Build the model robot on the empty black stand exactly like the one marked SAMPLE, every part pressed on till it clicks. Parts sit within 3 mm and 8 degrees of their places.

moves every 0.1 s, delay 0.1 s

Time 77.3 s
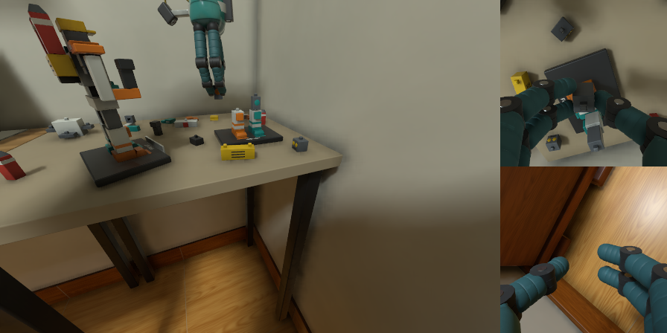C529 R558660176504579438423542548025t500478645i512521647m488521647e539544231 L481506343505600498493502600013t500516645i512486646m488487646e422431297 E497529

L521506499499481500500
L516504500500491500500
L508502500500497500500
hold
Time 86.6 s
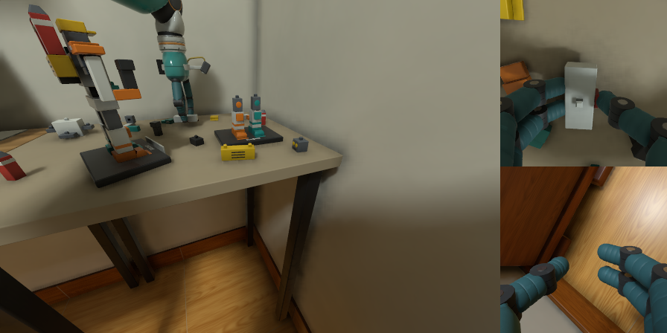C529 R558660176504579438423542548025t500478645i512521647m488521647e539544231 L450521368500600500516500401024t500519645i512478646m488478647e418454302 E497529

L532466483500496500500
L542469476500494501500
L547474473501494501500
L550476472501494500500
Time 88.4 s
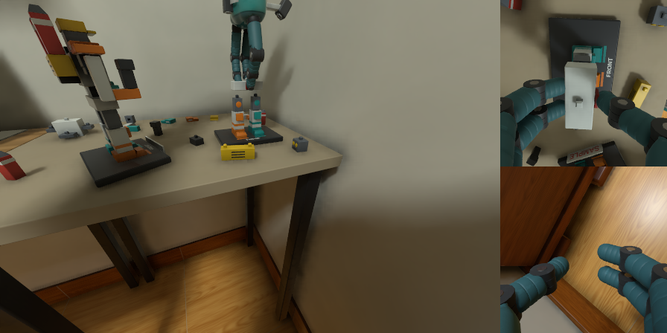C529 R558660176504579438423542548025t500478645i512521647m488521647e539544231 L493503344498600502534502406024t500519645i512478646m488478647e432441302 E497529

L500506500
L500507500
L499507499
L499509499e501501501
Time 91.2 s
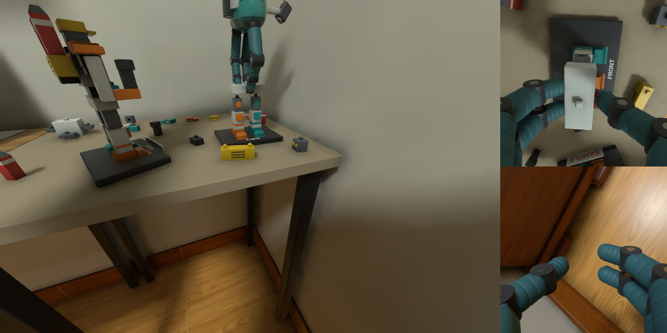C529 R558660176504579438423542548025t500478645i512521647m488521647e539544231 L493505344498600504534504406023t500519644i512478646m488478646e431440301 E497529

L500505500
L500503500
hold
hold
L500508500
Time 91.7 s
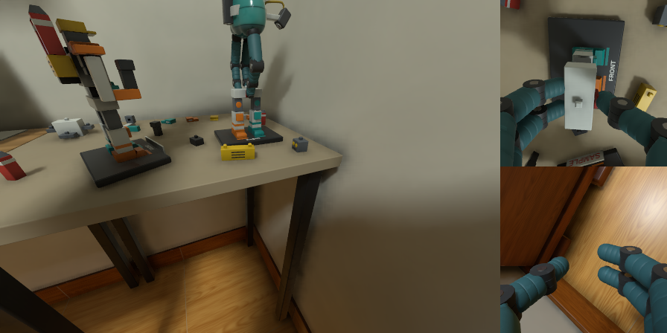C529 R558660176504579438423542548025t500478645i512521647m488521647e539544231 L493506344499600504534504406023t500519644i512478646m488478646e431441302 E497529

L499513500
L499515500
L499514500
L499507500t500473487i500523492m500524491
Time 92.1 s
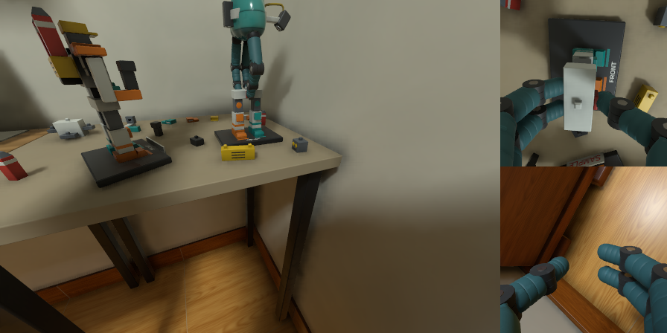C529 R558660176504579438423542548025t500478645i512521647m488521647e539544231 L493507344499600505534505406023t500518644i512478646m488478646e431442302 E497529

L500500500t500472486i500524491m500525490
L500499500t500471486
hold
hold
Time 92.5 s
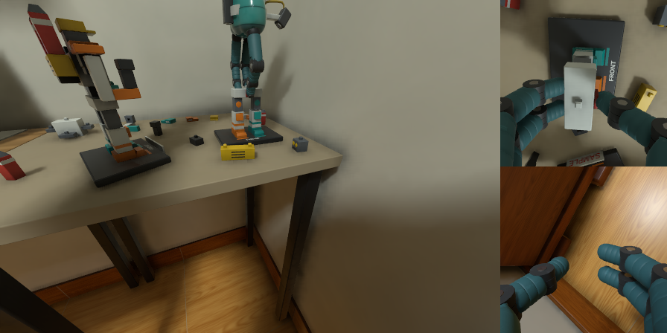C529 R558660176504579438423542548025t500478645i512521647m488521647e539544231 L493506344498600504534504406023t500519644i512478646m488478646e431441302 E497529

hold
L500498500t500472486i500523491m500524491
L500497500
L500497500
Lt500473487m500523491
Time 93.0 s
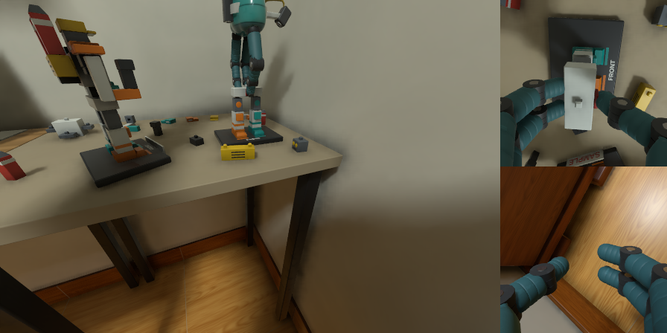C529 R558660176504579438423542548025t500478645i512521647m488521647e539544231 L493505344498600504533504406023t500519644i512478646m488478646e431441301 E497529

hold
hold
L500496500
L500494500
L500495500
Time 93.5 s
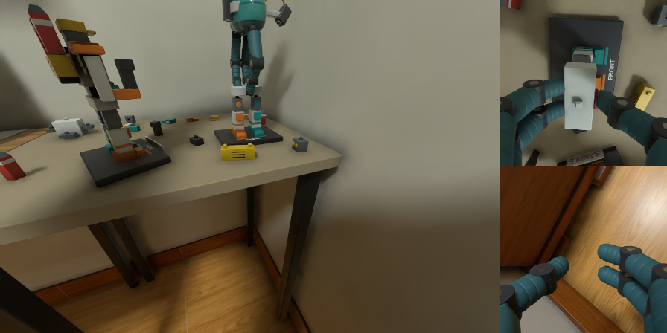C529 R558660176504579438423542548025t500478645i512521647m488521647e539544231 L493504344499600504533504406023t500519644i512478646m488478646e431440301 E497529

Li500522492
L500500500
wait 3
L500501500
L500502500
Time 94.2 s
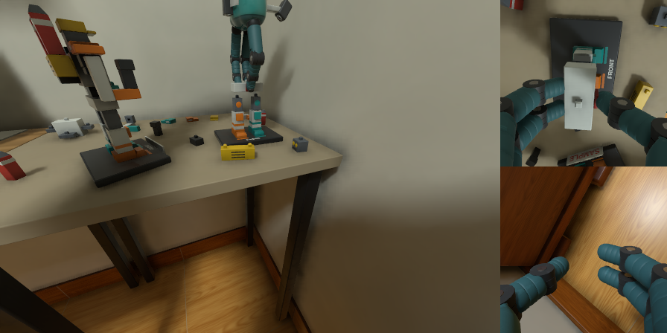C529 R558660176504579438423542548025t500478645i512521647m488521647e539544231 L493503344499600504534504406023t500519644i512478646m488478646e431440301 E497529

L500504500
L500506500
L500506500
L500505500
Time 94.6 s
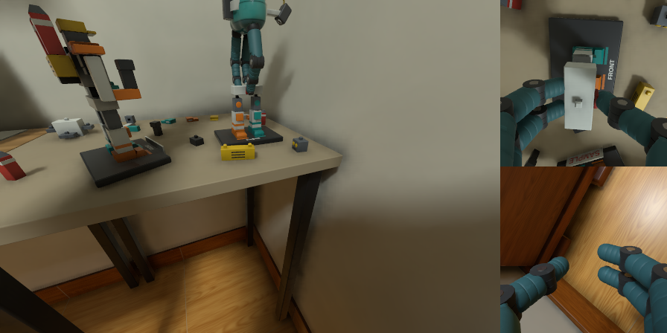C529 R558660176504579438423542548025t500478645i512521647m488521647e539544231 L493505344498600504534504406023t500519644i512478646m488478646e431441302 E497529

L500503500
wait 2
Lt500486495i500511497m500512497
Lt500501500i500501500m500501500
Lt500501500i500499500m500499500
Lt500502500i500497500m500497500
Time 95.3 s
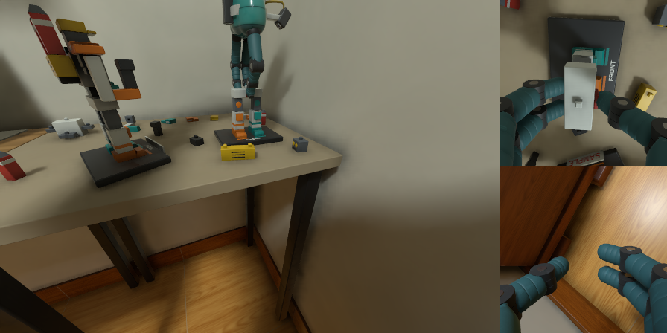C529 R558660176504579438423542548025t500478645i512521647m488521647e539544231 L493506344498600504534504406027t500521645i512477646m488477647e431441302 E497529

Lt500502500i500497500m500497500
Lt500502500
hold
Lt500503500
L500496500t500503501
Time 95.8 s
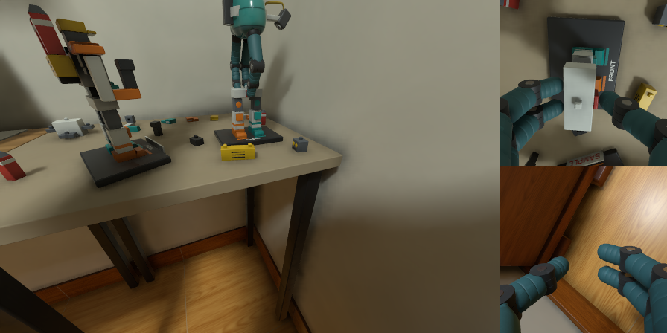C529 R558660176504579438423542548025t500478645i512521647m488521647e539544231 L493506344498600504534504406032t500523645i512474646m488474647e431442302 E497529

L500490500t500503501
L500485500t500503501
L500484500
L500489500498500500500
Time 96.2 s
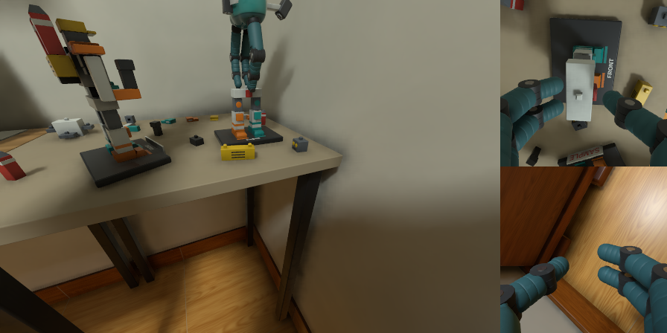C529 R558660176504579438423542548025t500478645i512521647m488521647e539544231 L493501344498600504533504406035t500527646i512474646m488474647e431439301 E497529

L500496501496500499500
L500500501496500499500
hold
hold
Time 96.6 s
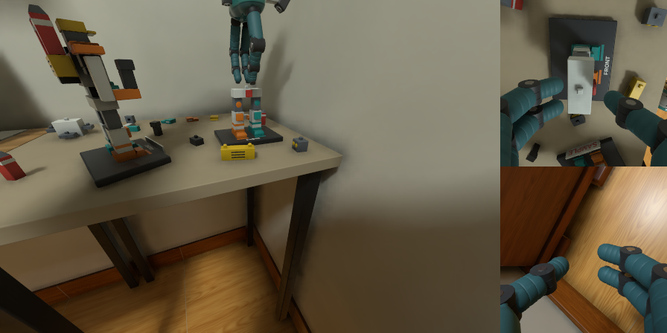C529 R558660176504579438423542548025t500478645i512521647m488521647e539544231 L493500344500600499534499406036t500527646i512474646m488474647e432440301 E497529

hold
Lt500495500i500505500m500506500
hold
Lt500495500
Lt500495500i500505500m500506500
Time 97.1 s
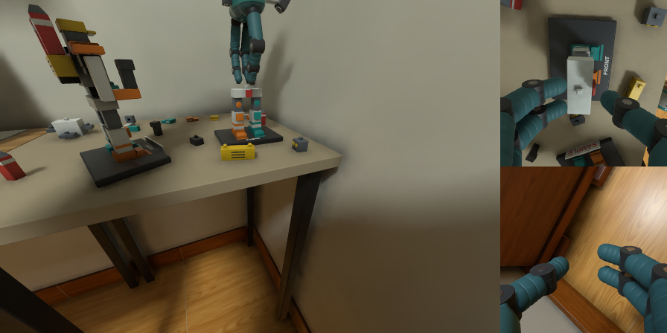C529 R558660176504579438423542548025t500478645i512521647m488521647e539544231 L493500344499600499534499406027t500523646i512478646m488479647e432440301 E497529

Lt500495500i500505500m500506500
Lt500495500i500505500m500506500
Lt500495500i500505500m500506500
Lt500495500i500505500m500506500
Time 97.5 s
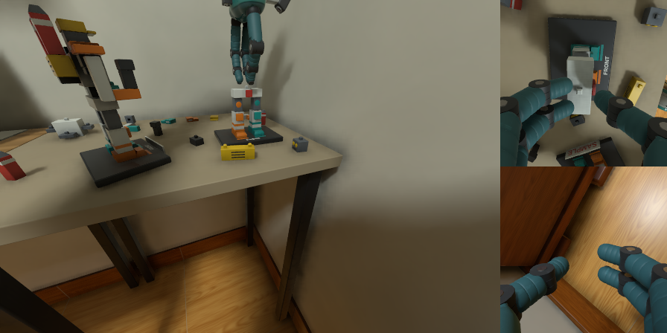C529 R558660176504579438423542548025t500478645i512521647m488521647e539544231 L493500344499600499534499406015t500517646i512483647m488485647e432440301 E497529

Lt500495500i500505500m500505500
Lt500495500i500505500
Lt500498499i500502499m500503499
Lt500491496i500507497m500508497
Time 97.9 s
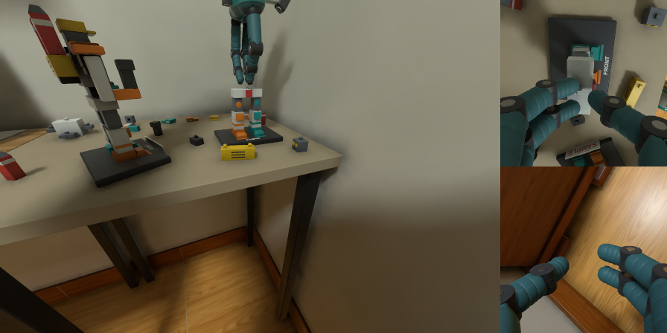C529 R558660176504579438423542548025t500478645i512521647m488521647e539544231 L493500344499600499534499406005t500512645i512488646m488490647e432440301 E497529

Lt500498499i500501499m500502499
Lt500494498i500505499m500505498
Lt500492497i500506498m500506497
Li500507498
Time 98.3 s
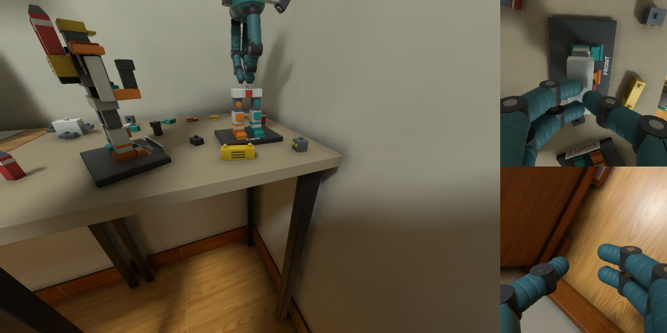C529 R558660176504579438423542548025t500478645i512521647m488521647e539544231 L493500344499600499534499406000t500505643i512493645m488495645e432440301 E497529

Lt500505503i500497502m500495502
L500502500
L500507500
L500509500t500503501
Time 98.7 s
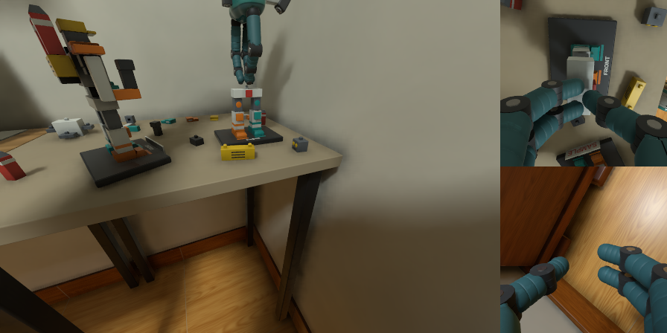C529 R558660176504579438423542548025t500478645i512521647m488521647e539544231 L493501344499600499534499406000t500509645i512492646m488492646e432440301 E497529

L499508500
L499507500
L498510499
L498512499
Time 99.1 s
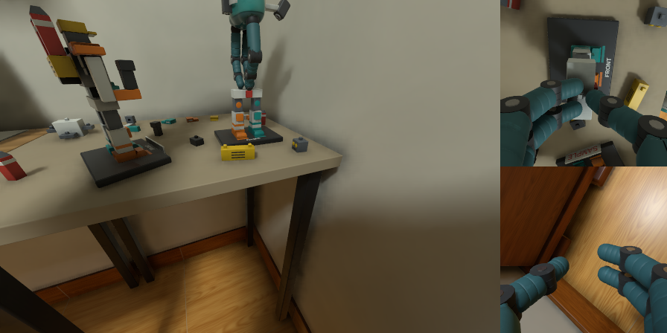C529 R558660176504579438423542548025t500478645i512521647m488521647e539544231 L493503344500600500534500406002t500511645i512492646m488492646e432441302 E497529

L498514500m500498501
L499515500i500498502m500498502e500503501
Lm500497502
L500510500i500497502
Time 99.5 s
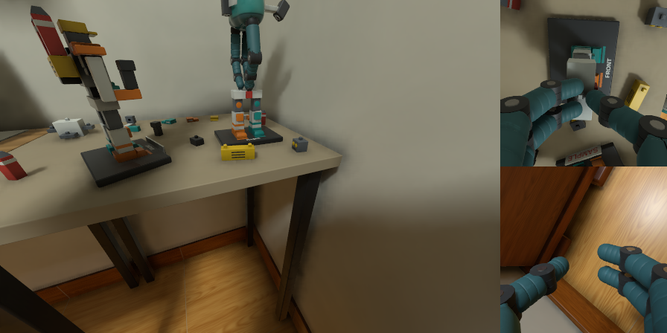C529 R558660176504579438423542548025t500478645i512521647m488521647e539544232 L493503344500600500534500406001t500511645i512492646m488492645e432440302 E497529

L500504500
L500498500i500497502
L500492500i500497502m500496502
L500491500m500498501
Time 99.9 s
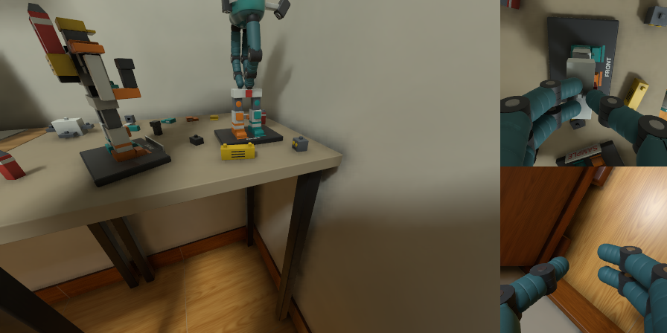C529 R558659176504579438423542548025t500478645i512521647m488521647e539544231 L493501344499600499534499406004t500511646i512489647m488489647e432439301 E497529

Li500501500m500501500
L500499500i500501499m500502499
hold
Li500501499
Lt500508500i500492500m500492500
Lt500516500i500484500m500484500
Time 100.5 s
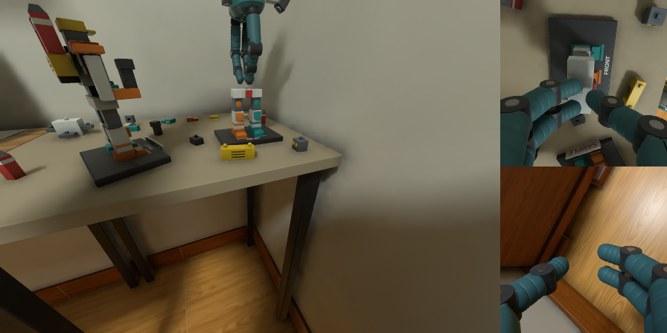C529 R558660176504579438423542548025t500478645i512521647m488521647e539544231 L493500344499600499534499406003t500511646i512490647m488490647e432439301 E497529

Lt500516500i500484500m500484500
hold
hold
Lt500501500
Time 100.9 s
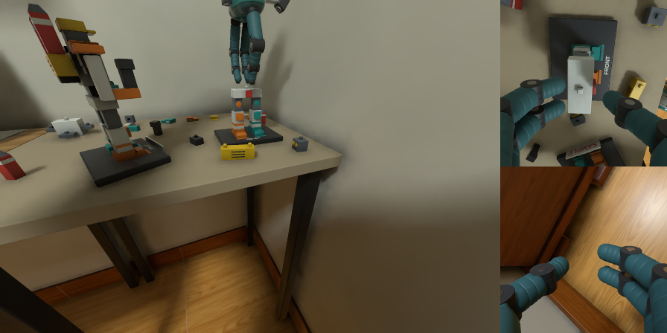C529 R558660176504579438423542548025t500478645i512521647m488521647e539544231 L493500344499600499534499406036t500527646i512474647m488474647e432439301 E497529

L500500500
L500499501
L500502501
L500508500
L500514500
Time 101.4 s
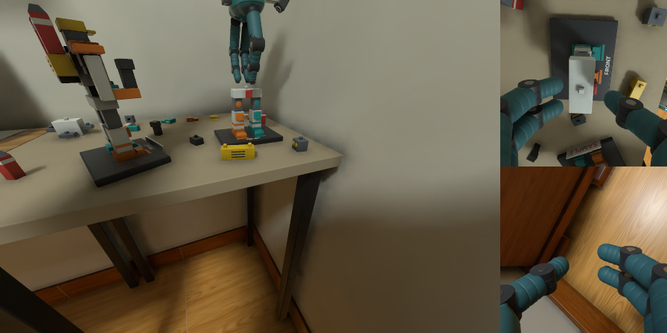C529 R558660176504579438423542548025t500478645i512521647m488521647e539544231 L493500344500600499534499406036t500527646i512474647m488474647e432440301 E497529

L500515500
L500511500
L500505500
hold
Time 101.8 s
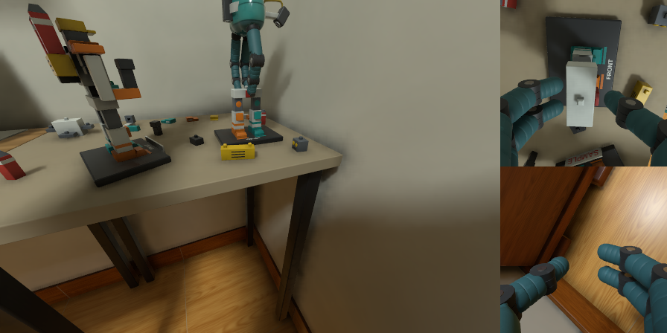C529 R558660176504579438423542548025t500478645i512521647m488521647e539544231 L493506344499600499534499406036t500527646i512474647m488474647e432442302 E497529

hold
Lt500494500i500505500m500505500
hold
Li500505500m500505500
Lt500496500i500505500m500505500
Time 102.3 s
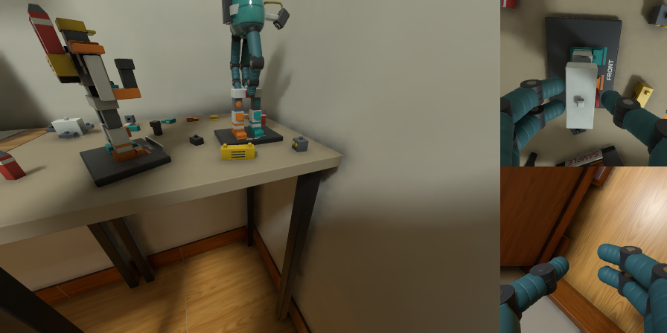C529 R558660176504579438423542548025t500478645i512521647m488521647e539544231 L493506344499600499534499406028t500523646i512477647m488477647e432442302 E497529

Lt500494498i500505499m500505499
Lt500482493i500513496m500513496
Lt500473487i500520492m500520492
Lt500476489i500519493m500519493
Lt500477490
hold
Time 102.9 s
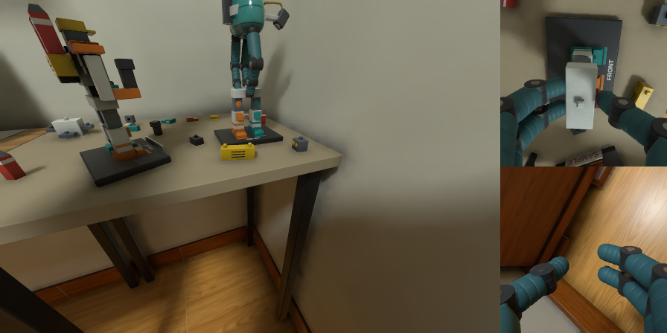C529 R558660176504579438423542548025t500478645i512521647m488521647e539544231 L493506344499600499534500406024t500520645i512479647m488479647e432442302 E497529

Lt500478491
Lt500479491i500518494m500518494
hold
L500499500i500517494m500517494
L500497500
hold
L501497500
hold
L500498500
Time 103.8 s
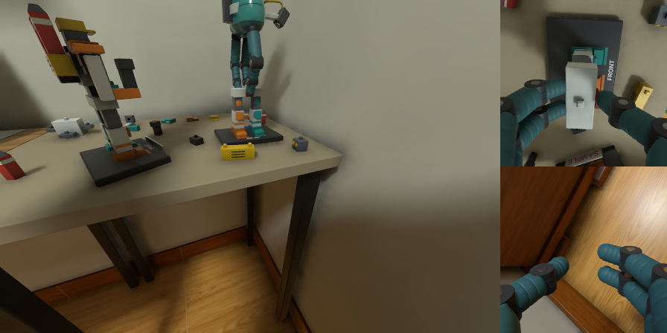C529 R558660176504579438423542548025t500478645i512521647m488521647e539544231 L493505344499600499534499406024t500520645i512479647m488479647e432442302 E497529

hold
hold
hold
L500500500t500483493i500514495m500514495
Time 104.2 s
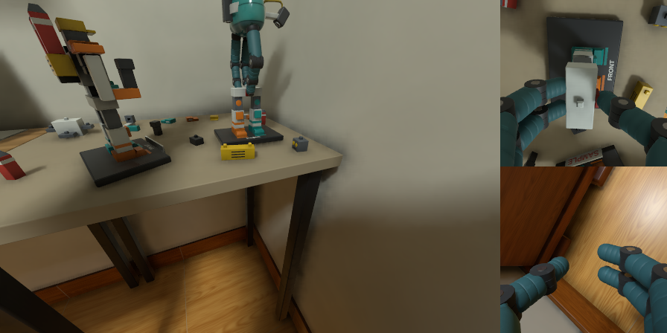C529 R558660176504579438423542548025t500478645i512521647m488521647e539544231 L493505344499600499534499406024t500520645i512479647m488479647e432442302 E497529

L500501500t500494498i500505499m500505499
L500501499t500501500i500499500m500499500
L500499499t500502500i500498500m500498500
L500493500t500502500i500497500m500497500
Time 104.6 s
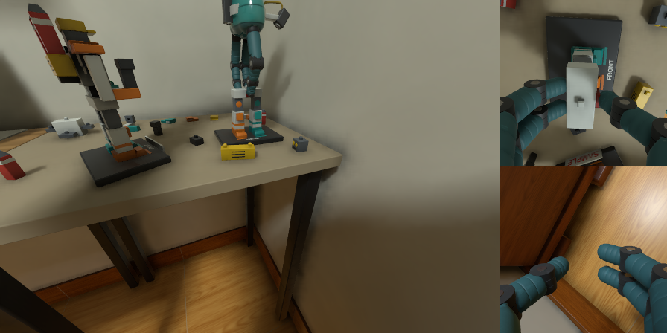C529 R558660176504579438423542548025t500478645i512521647m488521647e539544231 L493506344500600499534499406028t500523645i512477647m488477647e432442302 E497529

L499487500500497500500t500503500i500496500m500496500
L496485499500484500500t500506500i500495500m500495500
L493487497500471500500t500503500i500498500m500498500
L490491496500462500500t500502500
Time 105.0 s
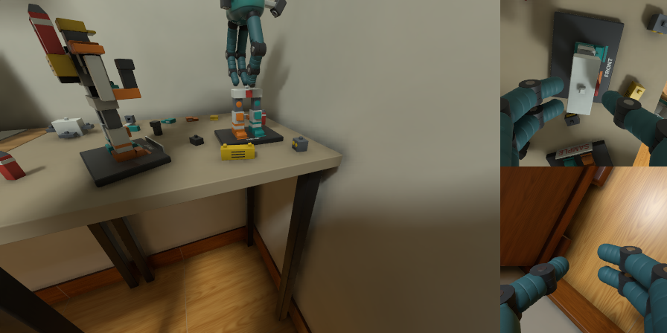C529 R558660176504579438423542548025t500478645i512521647m488521647e539544231 L492500344500600499549500413036t500526645i512473647m488473647e432439301 E497529

L488494496500455500500e489488496
L487497496499453500500e488489495
L486498496500452500500e487489495
L486500496500453500500
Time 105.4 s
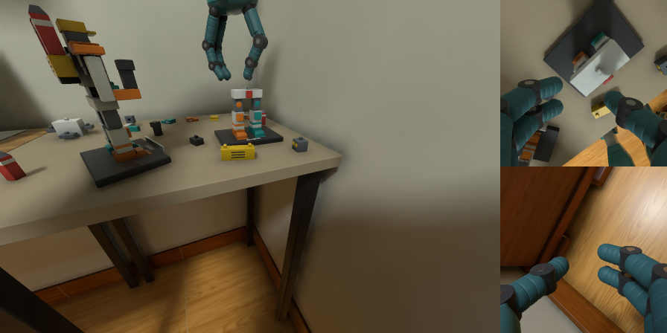C529 R558660176504579438423542548025t500478645i512521647m488521647e539544231 L487498342500600499593500463037t500527645i512473647m488473647e427435299 E497529

L487500496500453500500
L487502495499452500500
L487501495500452500500
L486501496500453501500e490489493
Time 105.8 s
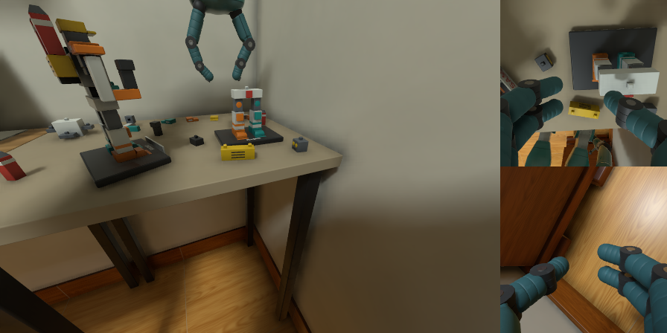C529 R558660176504579438423542548025t500478645i512521647m488521647e539544231 L480499340500600500591500542036t500527645i512473647m488473647e419431297 E497529

L486501496500453500500e491488493
L487501496500452500500
L487502496500452500500
L487504495500453500500
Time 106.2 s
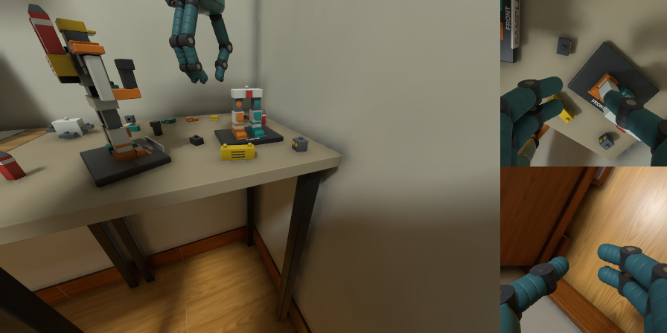C529 R558660176504579438423542548025t500478645i512521647m488521647e539544231 L474499338500600500540500592036t500527645i512473647m488473647e415426294 E497529

L487504496500453500500
L487505496499453500500e495491494
L488507496500452500500
L490509497500454500500
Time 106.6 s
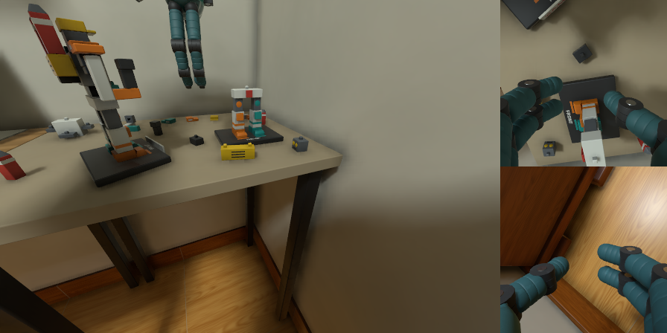C529 R558660176504579438423542548025t500478645i512521647m488521647e539544231 L468502336500600500469500595036t500527645i512473647m488473647e412423291 E497529

L491512497500457500500
L493519498500468500500
L497525499500483500500
L499524500500493500500
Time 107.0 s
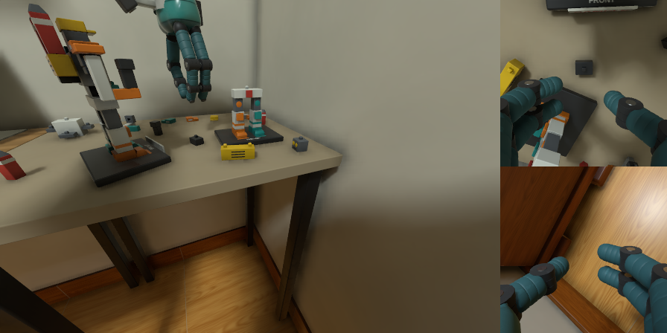C529 R558660176504579438423542548025t500478645i512521647m488521647e539544231 L465510335500600500429500570036t500527645i512473647m488473647e412423291 E497529

L499518500500498500500
L500509500
hold
L500500500
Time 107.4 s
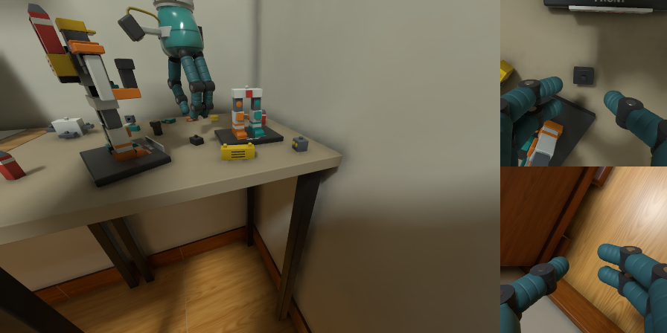C529 R558660176504579438423542548025t500478645i512521647m488521647e539544231 L465515335500600500428500569036t500527645i512473647m488473647e412426292 E497529

hold
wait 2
L500507500
L500514500e504503503
L500520500
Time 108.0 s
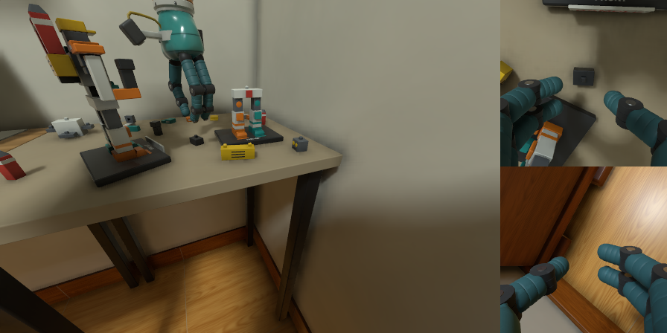C529 R558660176504579438423542548025t500478645i512521647m488521647e539544231 L465518335500600500428500569036t500527645i512473647m488473647e413427293 E497529

L500522501
L500522500
L500518500
L500513500
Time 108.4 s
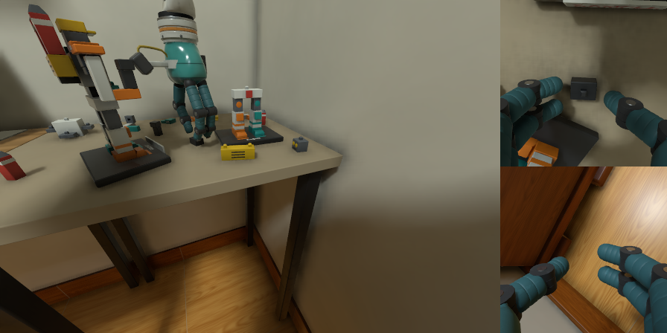C529 R558660176504579438423542548025t500478645i512521647m488521647e539544231 L465527335500600500428500569036t500527645i512473647m488473647e414431295 E497529

L500508500
L500504500
hold
hold
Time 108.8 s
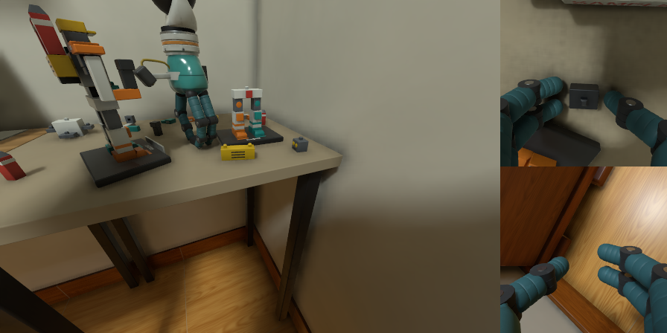C529 R558660176504579438423542548025t500478645i512521647m488521647e539544231 L465529335500600500428500569036t500527645i512473647m488473647e414432296 E497529

Lt500492500i500509500m500509500
Lt500497499i500503499m500503499
Lt500488496i500510497m500510497
Lt500479492i500517494m500517494
Lt500474488i500521492m500521492
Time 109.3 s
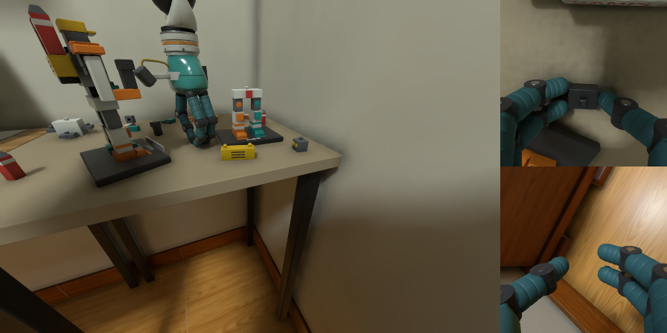C529 R558660176504579438423542548025t500478645i512521647m488521647e539544231 L465529335500600500428500569021t500519643i512481645m488481645e414432296 E497529

Lt500477490i500519493
hold
hold
L500493500
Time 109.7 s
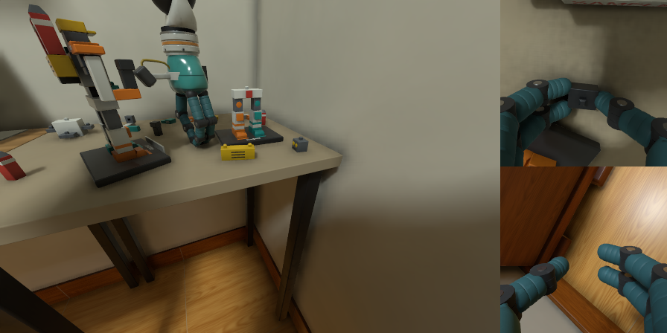C529 R558660176504579438423542548025t500478645i512521647m488521647e539544231 L465529335500600500428500569019t500518644i512481645m488482645e414432296 E497529

L500484500
L500472500
L501464501500503500500t500483493i500514495m500514495
L505463501500518500500t500485494i500512496m500513496
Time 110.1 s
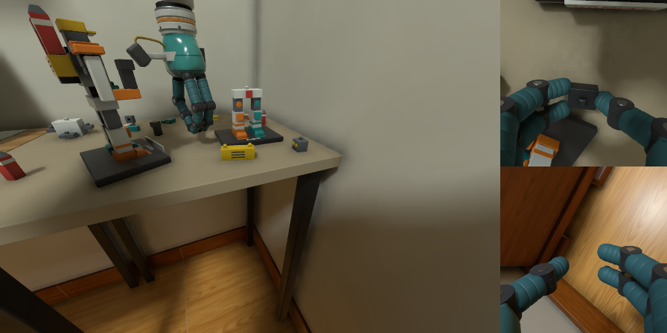C529 R558660176504579438423542548025t500478645i512521647m488521647e539544231 L465518335500600500429500570019t500518644i512481645m488482645e413427293 E497529

L509466503500535500500
L515470505500544500500t500484494i500514496
L519477506500545501500t500481492i500516495m500516494e512499503
L522481507500547501500t500478490i500518493m500518493e517500505
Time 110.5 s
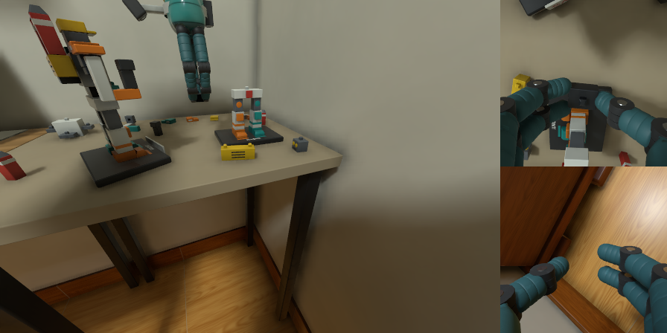C529 R558660176504579438423542548025t500478645i512521647m488521647e539544231 L471505337500600500481500598020t500518644i512481646m488481646e415425293 E497529

L523483508500547500500i500519493m500519493
L523486508500546500500t500477489i500520492m500520492
L525488508500546500500
L525489507500545500500
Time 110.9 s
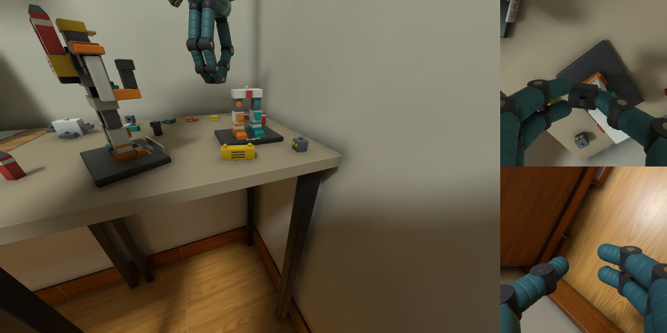C529 R558660176504579438423542548025t500478645i512521647m488521647e539544231 L482498341500600500550500587019t500518644i512482646m488482645e423428296 E497529

L524491507500543500500
L522495507500537500500
L519500507501530500500
L513506504501519500500
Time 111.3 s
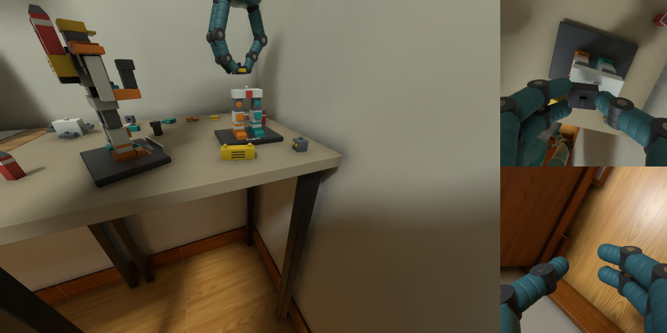C529 R558660176504579438423542548025t500478645i512521647m488521647e539544231 L491496344500600499586500551019t500518644i512482646m488482645e430431298 E497529

L506511502500508500500t500479491i500518494m500517494
L502509501500502500500t500484494i500513496m500513496
hold
Li500514495
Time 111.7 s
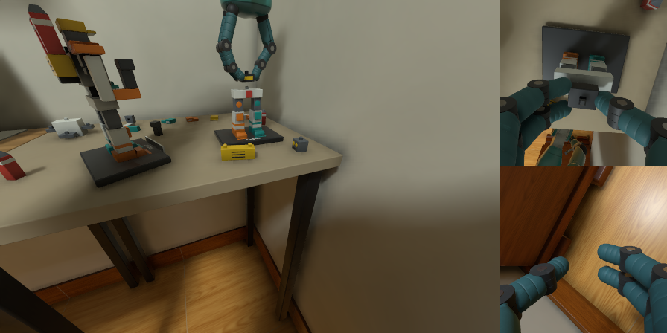C529 R558660176504579438423542548025t500478645i512521647m488521647e539544231 L493499344500600500592500539020t500518644i512481646m488481646e434434300 E497529

hold
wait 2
L500502500
L500504501499500501500
L500506500
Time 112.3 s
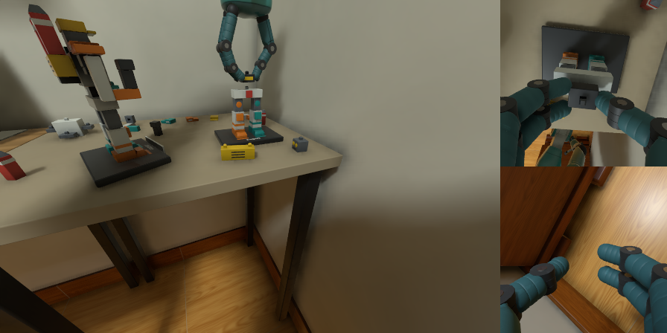C529 R558660176504579438423542548025t500478645i512521647m488521647e539544231 L493499344500600500592501540020t500518644i512481646m488482646e434434300 E497529

L500506500e502499500
L500506500
L500507500
L500510500
